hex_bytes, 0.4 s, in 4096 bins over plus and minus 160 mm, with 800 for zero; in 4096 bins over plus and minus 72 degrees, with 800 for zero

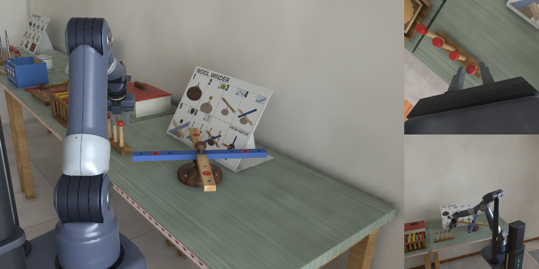R -278 509 1341, -2 91 41, 100 0 4, 36. Base. Camera 625, 1 38 92, 100 -3 0

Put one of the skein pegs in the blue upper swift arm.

7F280982F800800800AB5800800800
